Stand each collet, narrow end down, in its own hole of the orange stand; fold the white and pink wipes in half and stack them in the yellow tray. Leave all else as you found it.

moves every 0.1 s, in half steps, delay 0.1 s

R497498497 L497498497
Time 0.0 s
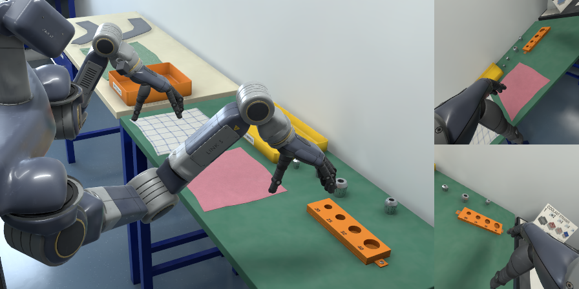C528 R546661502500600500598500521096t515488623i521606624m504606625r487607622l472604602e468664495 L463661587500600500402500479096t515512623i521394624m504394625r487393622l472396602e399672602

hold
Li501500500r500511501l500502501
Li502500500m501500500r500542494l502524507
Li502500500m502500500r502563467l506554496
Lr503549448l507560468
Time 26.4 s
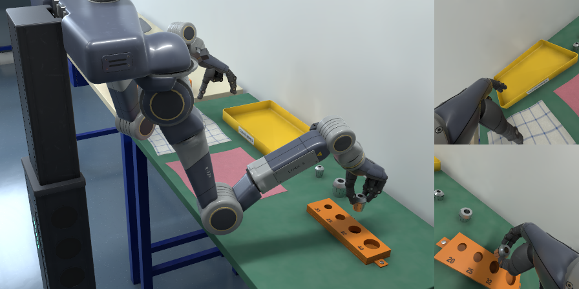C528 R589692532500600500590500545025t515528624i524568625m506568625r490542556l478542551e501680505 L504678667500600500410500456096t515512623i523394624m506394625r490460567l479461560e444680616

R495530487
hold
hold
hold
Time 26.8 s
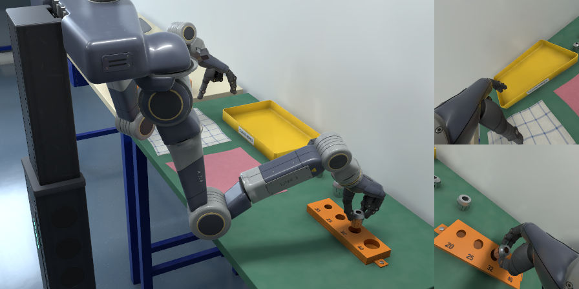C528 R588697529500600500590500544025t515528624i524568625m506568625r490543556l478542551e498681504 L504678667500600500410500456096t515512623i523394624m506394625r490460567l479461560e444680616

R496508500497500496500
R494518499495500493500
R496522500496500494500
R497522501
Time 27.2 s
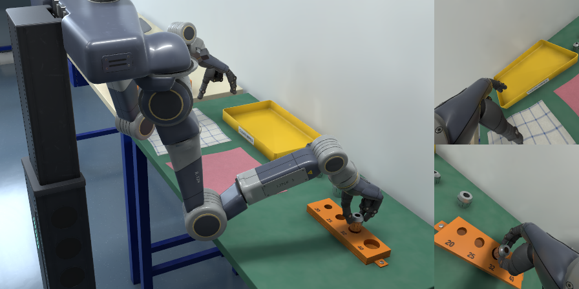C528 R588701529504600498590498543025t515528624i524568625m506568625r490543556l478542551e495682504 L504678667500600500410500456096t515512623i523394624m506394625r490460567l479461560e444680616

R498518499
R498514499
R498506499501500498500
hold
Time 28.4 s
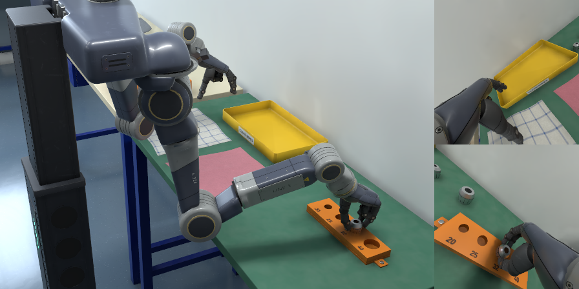C528 R588704529505600498590497544031t515525624i524571625m506570625r490543556l478542551e493682504 L504678667500600500410500456096t515512623i523394624m506394625r490460567l479461560e444680616

Rm500505500r501497503l500500503
Rr500498506l500499503
Rt500498500r500499504l501498506
Rr500500503
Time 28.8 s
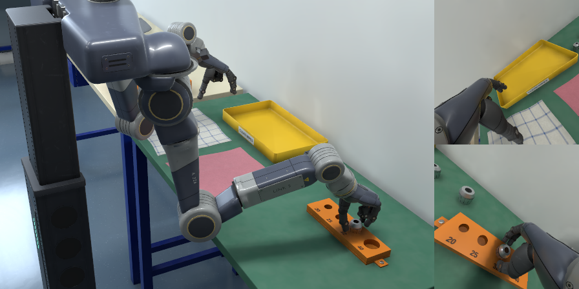C528 R588705529504600498590497544042t515519624i524576625m506576625r490540561l478541554e493682504 L504678667500600500410500456096t515512623i523394624m506394625r490460567l479461560e444680616

Rr500500502l500500503
Rr500500502l500500502
R498490499r500500502
R498472499r500500502
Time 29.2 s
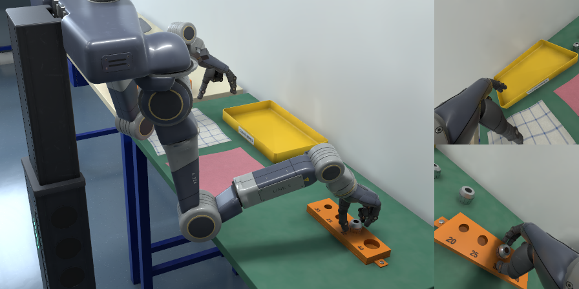C528 R588704529504600498590497544043t515518624i524576625m506576625r490540564l478540559e493682504 L504678667500600500410500456096t515512623i523394624m506394625r490460567l479461560e444680616

R499454511r500500502
R500440533499500502500i499500500
R501448563501500503500t500493500i499507500m500507500
R502474589501500503500
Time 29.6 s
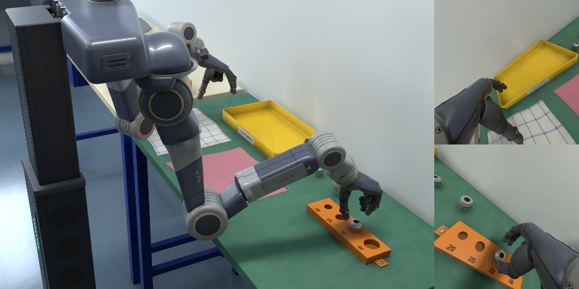C528 R588694534504600498590497543043t515518624i524576625m506576625r490540566l478539559e499680506 L504678667500600500410500456096t515512623i523394624m506394625r490460567l479461560e444680616

R499494604501498503500i500505500
R500500606501498503500
R501500605501500503500e536482526
R501500605504500502500
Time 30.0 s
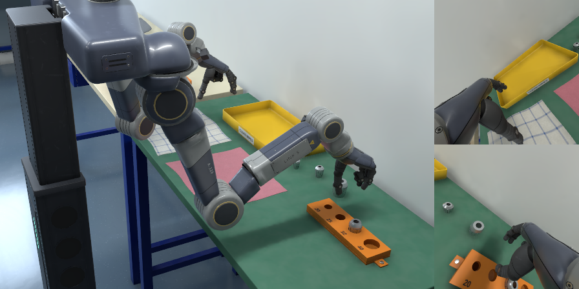C528 R588693557501600499590499544056t515511624i523583625m506583625r490540566l478539559e507677512 L504678667500600500410500456096t515512623i523394624m506394625r490460567l479461560e444680616

R500508589
R498520565502500501500
R498522537
R498510513
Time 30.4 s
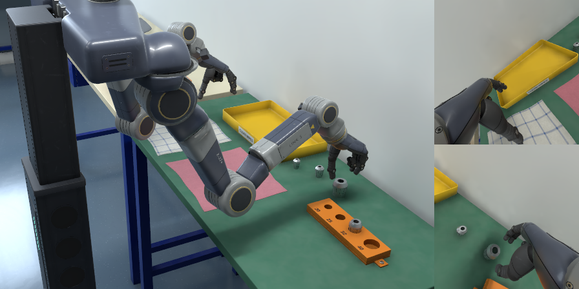C528 R588696575500600499590500544056t515511624i523583625m506583625r490540566l478539559e510674517 L504679667500600500410500456096t515512623i523394624m506394625r490460567l479461560e444680616

R500500500
hold
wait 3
R499500497
hold
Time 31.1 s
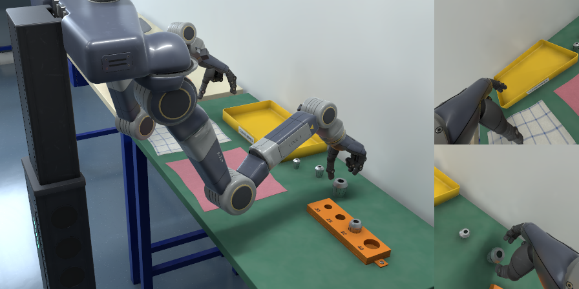C528 R589697576500600500590500544056t515511624i523583625m506583625r490540566l478539559e510675517 L504678667500600500410500456096t515512623i523394624m506394625r490460567l479461560e444680616

hold
hold
R499510497t500504500i500499500m500499500
R497522496t501511500i500496500m500496500r500501499l501500499
R497528496t500503500i500499500m500499500r500501500l501500500
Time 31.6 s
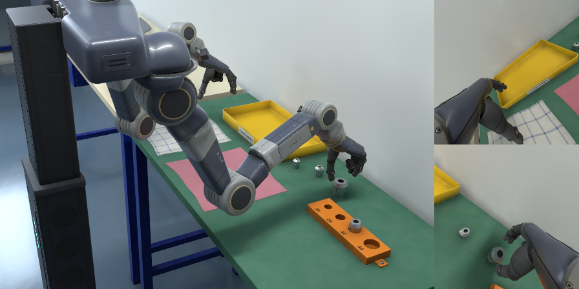C528 R589699576500600500590500544051t515516624i523581625m506582625r490540566l478539559e509675516 L504678667500600500410500456096t515512623i523394624m506394625r490460567l479461560e444680616

R499528497t500508499i500495499m500495499r500500499l500500499
R498524499t500501500i500497500m500497500r500500501l500500501
R498518499t500502500i500495500m500495500
R498508499t500497501i500496501m500496501r500500501
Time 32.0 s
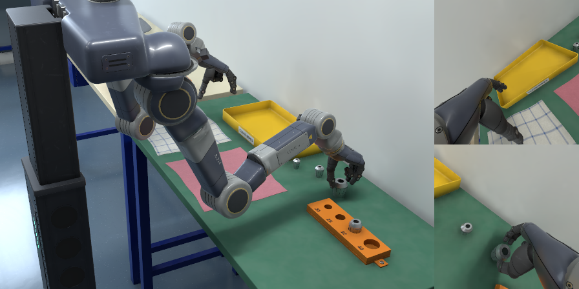C528 R589705576500600500590500544042t515519624i523577625m506577625r490540566l479539560e507676516 L504678667500600500410500456096t515512623i523394624m506394625r490460567l479461560e444680616

R499502497t500499500i500499500m500499500
Rt501509499i500497499m500497499r500500499l500500499
Rt501516497i500494499m500494498r500500497l500500497
Rt501521495i499491498m500491497l501500497
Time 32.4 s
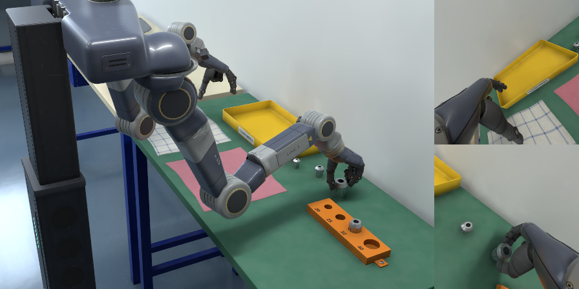C528 R588705575500600500590500544036t515522624i524573625m506573624r490540565l479539559e507676516 L504678667500600500410500456096t515512623i523394624m506394625r490460567l479461560e444680616

Rt501519495i499491498r500500497
Rt502520495i499489498m499491498r500500497l501501498
R500488500r500500497l500500498
R499468497r500500497l500500498
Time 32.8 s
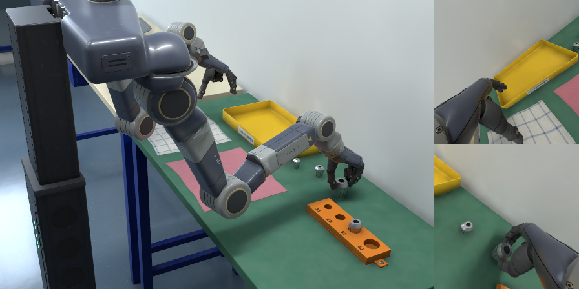C528 R589705575500600500590500544033t515524624i524573625m506572624r490540561l479540555e508676516 L504678667500600500410500456096t515512623i523394624m506394625r490460567l479461560e444680616

R499444488m500492498r500500497l500500498
R503426470
R505430447r500501498l500501498
R506452423
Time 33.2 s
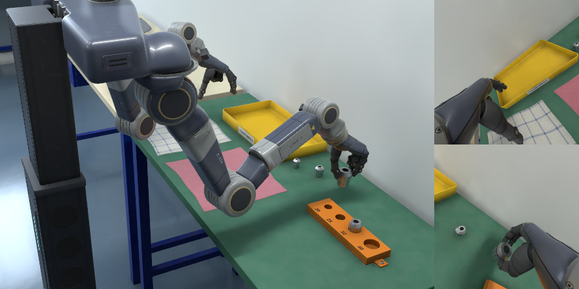C528 R589691569500600500590500544033t515524624i524573625m506572625r490540558l479540553e510675515 L504678667500600500410500456096t515512623i523394624m506394625r490460567l479461560e444680616

R507474406
R511490399t502519495r499501498l500501499
R511498399
R508498400
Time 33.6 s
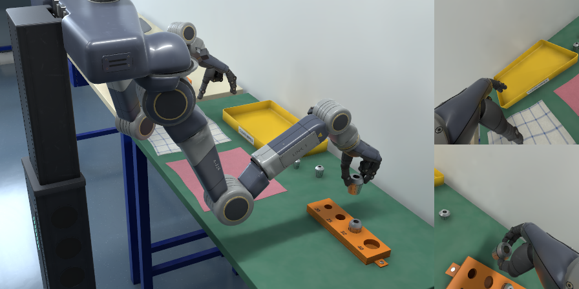C528 R592688548500600500590500544033t515524624i524573625m506572625r490542556l478542552e508677509 L504678667500600500410500456096t515512623i523394624m506394625r490460567l479461560e444680616

R508496400i498489498r500502499l500500499
R510498401
R509504402
R507512406
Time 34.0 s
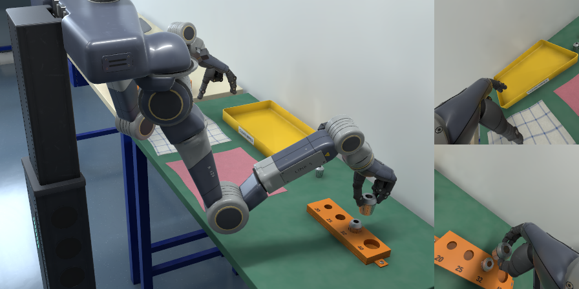C528 R595689526500600500590500544033t515524624i523573625m506572625r490543555l478542551e507678504 L504678667500600500410500456096t515512623i523394624m506394625r490460567l479461560e444680616

R507526426
R503538457
R500534482
R498514495
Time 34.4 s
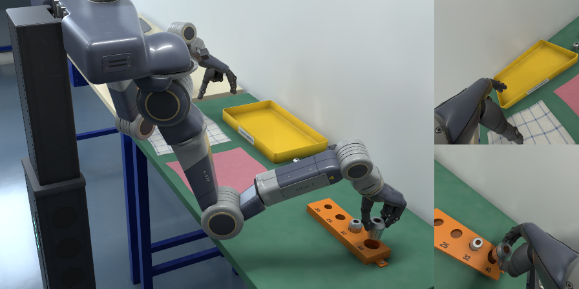C528 R596696515500600500590500544033t515524624i523573625m506572625r490543555l478542551e505679501 L504678667500600500410500456096t515512623i523394624m506394625r490460567l479461560e444680616

hold
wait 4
R497496501
hold
hold
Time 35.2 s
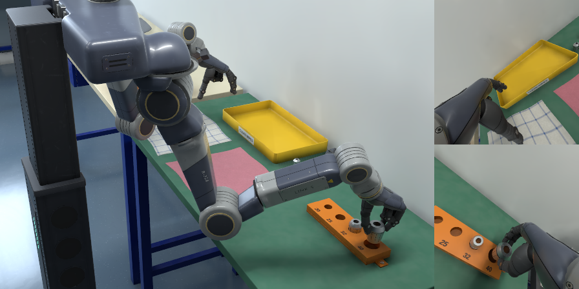C528 R596696515500600500590500544033t515524624i523573625m506572625r490543555l478542551e504679501 L504678667500600500410500456096t515512623i523394624m506394625r490460567l479461560e444680616

hold
R495506497502500496500
R493516497503500495500
R493520497
R496522500503500499500
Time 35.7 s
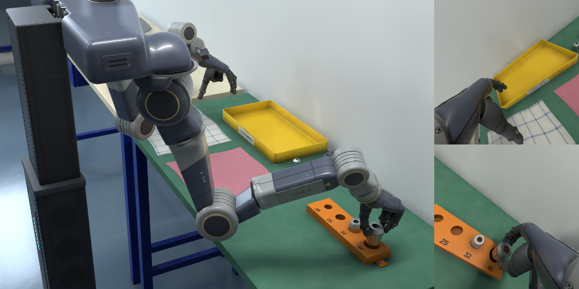C528 R595699514502600501590497544033t515524624i523573625m506572625r490543555l478542551e501680501 L504678667500600500410500456096t515512623i523394624m506394625r490460567l479461560e444680616

R497520501
R498514499
hold
hold
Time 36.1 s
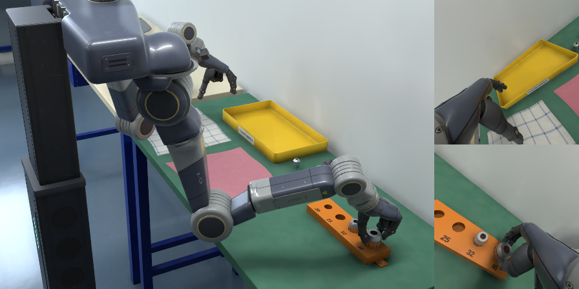C528 R595703514502600502590497544033t515524624i523573625m506572625r490543555l478542551e500680501 L504678667500600500410500456096t515512623i523394624m506394625r490460567l479461560e444680616

hold
R498500499t501510498i499494499m500496499
Rt500501500i500499500m500499500
Rt500499500i500502500m500502500
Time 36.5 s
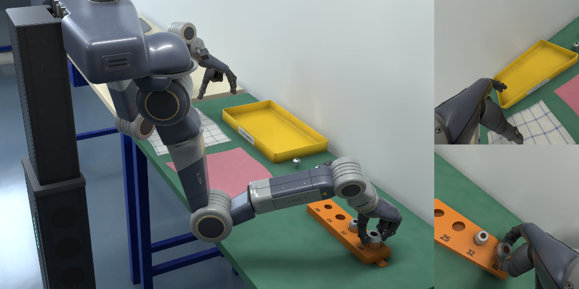C528 R595703514503600502590497544036t515522624i523574625m506572625r490543555l478542551e500680501 L504678667500600500410500456096t515512623i523394624m506394625r490460567l479461560e444680616

Rt500498500i500503500m500503500
Rt500497500i500504500m500504500
Rt500492500i500506500m500507500r500499502l500499501
Ri500504500m500505500r500496504l501498505
Rr500499505l501499504
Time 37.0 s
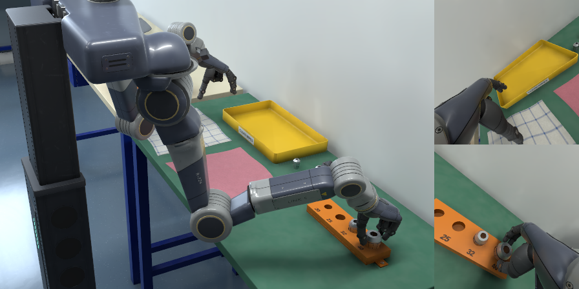C528 R595704514502600502590497544047t515517624i523579625m506579625r490542557l478541551e500680501 L504678667500600500410500456096t515512623i523394624m506394625r490460567l479461560e444680616

Rr500499503l501498504
Rt500499500m501500500r500501504l500499504
Rr500500504l500500504
hold
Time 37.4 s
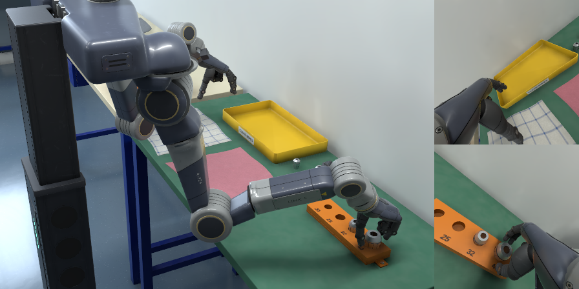C528 R595704514502600502590497544051t515514624i523580625m506580625r490541562l478539557e500680501 L504678667500600500410500456096t515512623i523394624m506394625r490460567l479461560e444680616

R497490501r500500502
R497476501l501500501
R497458510r500499501
R492444530r500499501
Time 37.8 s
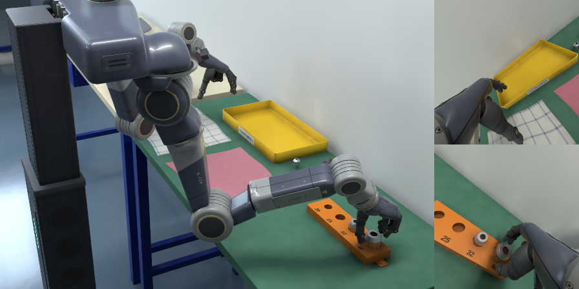C528 R595700515502600502590497544052t515513624i523580625m507580625r490541565l479539560e501680501 L504678667500600500410500456096t515512623i523394624m506394625r490460567l479461560e444680616

R487452556t500501500i500499500
R483476583t501507500i500497500m500497500r500500499l500500499
R480494597t500503500r500500501l500499500
R481500600497500501500t500505500i500497500r499500500l500500499
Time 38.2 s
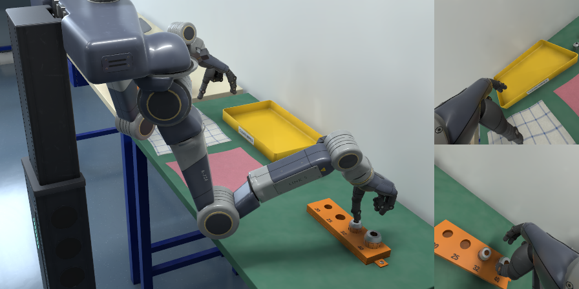C528 R592692529502600502590497544046t515517624i523578625m507578625r490540565l479539559e502680505 L504678667500600500410500456096t515512623i523394624m506394625r490460567l479461560e444680616

R481498600t501512498i500493499m499494499r500500498l500500498
R481498600t500502500i500498500m500499500r500501500l500501500
R479500599t500497500m500499500r500500501l500500501
R479500599t499494501m500501501
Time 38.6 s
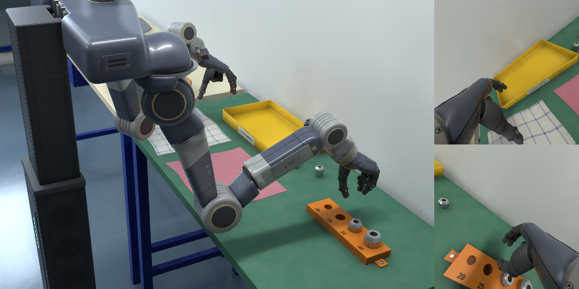C528 R588692552502600501590498544036t516523624i523574625m506575625r490541565l479539559e503679510 L504678667500600500410500456096t515512623i523394624m506394625r490460567l479461560e444680616

R479498599500500500500
R479498599
R481498600
R482500598499500502500
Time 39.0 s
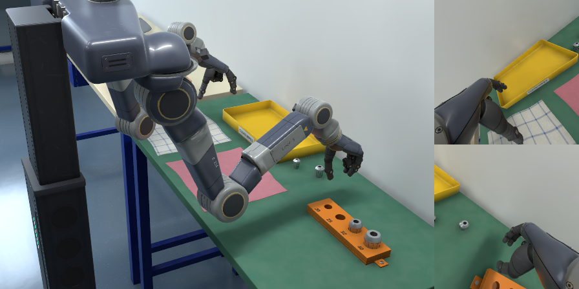C528 R584692574502600500590499544042t515518624i523575625m506575625r490540566l478539560e507676517 L504678667500600500410500456096t515512623i523394624m506394625r490460567l479461560e444680616

R481504595
R480508592
R483518576
R489534546
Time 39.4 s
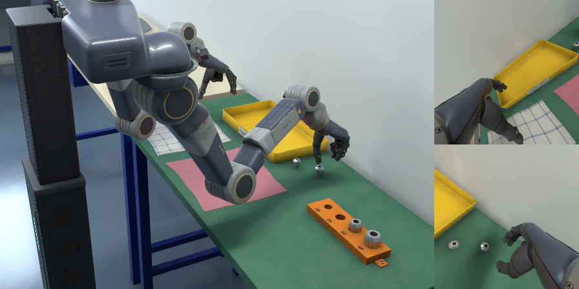C528 R580694595501600499590500544042t515518624i523575625m506575625r490540566l478539560e511671527 L504679667500600500410500456096t515512623i523394624m506394625r490460567l479461560e444680616

R495534520
hold
R499502497
hold
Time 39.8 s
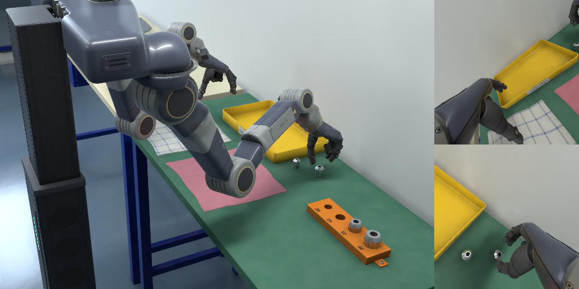C528 R579700600501600499590500544042t515518624i523575625m506575625r490540566l478539560e510671527 L504678667500600500410500456096t515512623i523394624m506394625r490460567l479461560e444680616

hold
hold
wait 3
R500508496t500503500i500499500m500499500
R500520496502500501500t501510499i500496500m500496499r500500499l501500499
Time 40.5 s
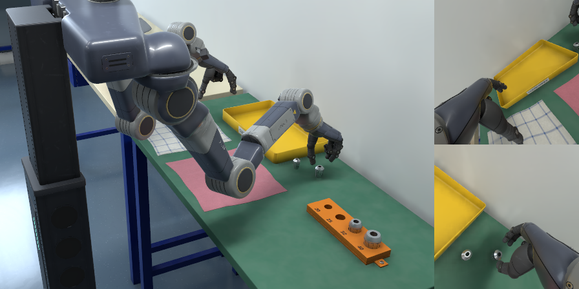C528 R579700600501600500590499544042t515519624i523575625m506575625r490540566l478539560e510671527 L504678667500600500410500456096t515512623i523394624m506394625r490460567l479461560e444680616

R497526496t500503500i500499500m500499500r501500500l501500500
R497524496t500508498i500495499m500495499r500500498l500500499
R499520497t499501500i500497500m500497500r500500501l500500501
R499514497t500502500i500496500m500496500
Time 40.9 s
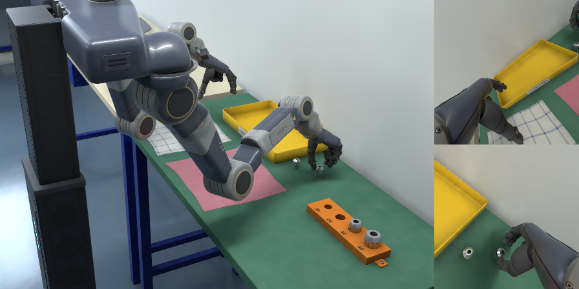C528 R579705600500600500590500544029t515527623i523571625m506571625r490540565l479539559e509672526 L504678667500600500410500456096t515512623i523394624m506394625r490460567l479461560e444680616

R499508497t500496501i500496500m500496500r500500501
Ri500496500m500496500
Rt500506499m500498499r500500499l500500499
Rt501514497i500495499m500496499r500500497l501500497
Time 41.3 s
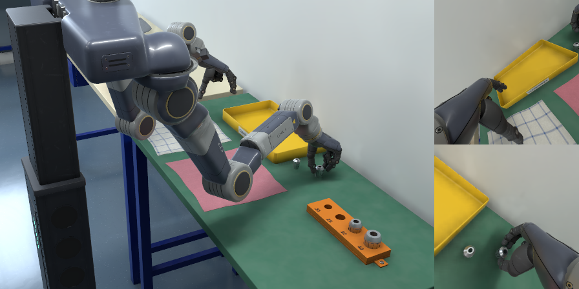C528 R579707600500600500590500544027t515524624i523566625m506566625r490540566l479539560e509673526 L504678667500600500410500456096t515512623i523394624m506394625r490460567l479461560e444680616

Rt500502500i500497500m500498501r500501500l501500500
Rt500495501i500501500m500498501r500500501l500500501
Rt501503500i499498500m500500499r500500501l500500501
Rt501513497i499494498m500497498r500500498l500500498
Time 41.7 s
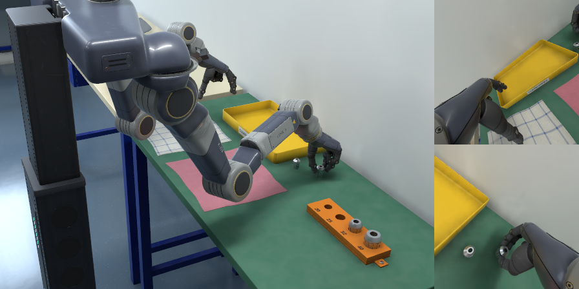C528 R579707599500600500590500544023t515526624i524565625m506564625r490540566l479539559e509673526 L504678667500600500410500456096t515512623i523394624m506394625r490460567l479461560e444680616

Rt502522494i499489497m500492497r500500497
R499496497r500500497l501500497
R499480497i498488496m500492497r500500497
R498458495r500500497l501501498
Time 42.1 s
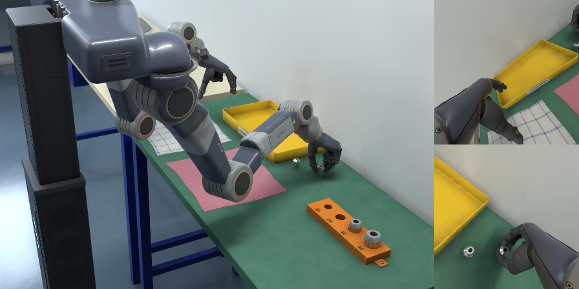C528 R579707599500600500590500544018t515531624i524565625m506563624r490540563l479539557e509672526 L504679667500600500410500456096t515512623i523394624m506394625r490460567l479461560e444680616

R500438482r500500497l500500498e517492497
R500428462r500500497l500500498
R503442437
R502464417499500502500t503519494i499488497r500501498l500501498
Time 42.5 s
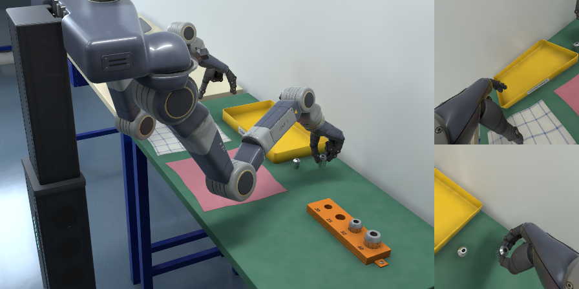C528 R579693594501600501590499544018t515530624i523564625m506563624r490540559l479539554e510673523 L504679667500600500410500456096t515512623i523394624m506394625r490460567l479461560e444680616

R504482404
R505494402
R505500402r499501498l500501499
R505500402
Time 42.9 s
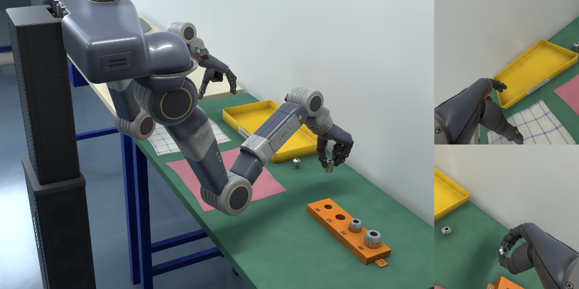C528 R580690573500600500590500544018t515531624i524564626m506562624r490541558l479540552e506677514 L504678667500600500410500456096t515512623i523394624m506394625r490460567l479461560e444680616

R505500402
R504500404r500502499l500501499
R502510408
R502522417
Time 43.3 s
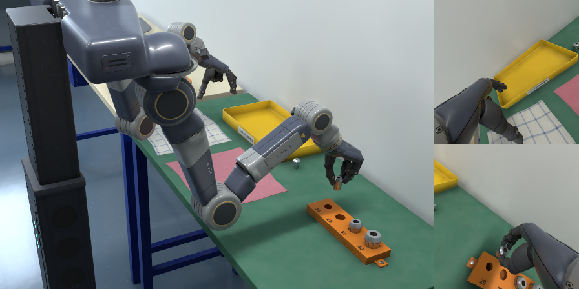C528 R582691552500600500590500544018t515531624i524564626m506562624r490543556l478542551e500680508 L504678667500600500410500456096t515512623i523394624m506394625r490460567l479461560e444680616

R503534444
R500540471
R498526490
hold
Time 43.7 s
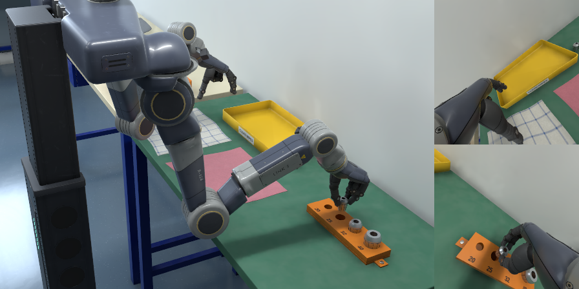C528 R582699541500600500590500544018t515530624i524564626m506562624r490543556l478542551e495682505 L504678667500600500410500456096t515512623i523394624m506394625r490460567l479461560e444680616

hold
R498498499
hold
R498504499503500499500
R497512496509500495500
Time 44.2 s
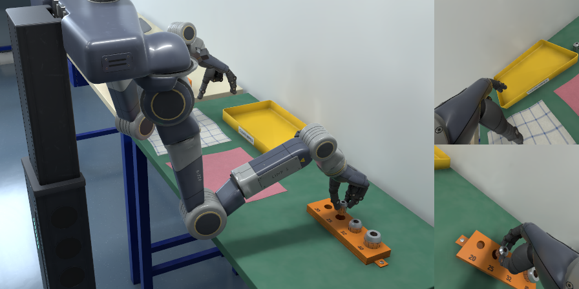C528 R582699542500600500590500544018t515531624i524564626m506562624r490543556l478542551e494682505 L504678667500600500410500456096t515512623i523394624m506394625r490460567l479461560e444680616

R495520496509500495500t504519494i497488496
R495522496506500496500
R497520496
R498516499
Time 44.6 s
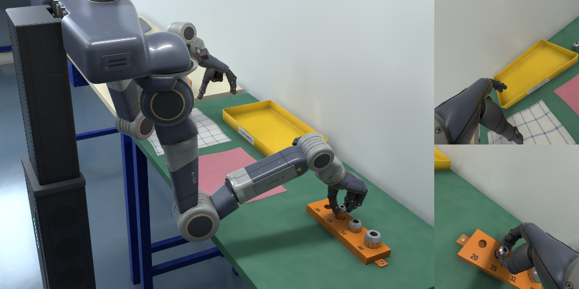C528 R582703541503600506590495544018t516530624i523564626m506562624r490543556l478542551e490683504 L504678667500600500410500456096t515512623i523394624m506394625r490460567l479461560e444680616

R497510501
R498504499
hold
R498498499
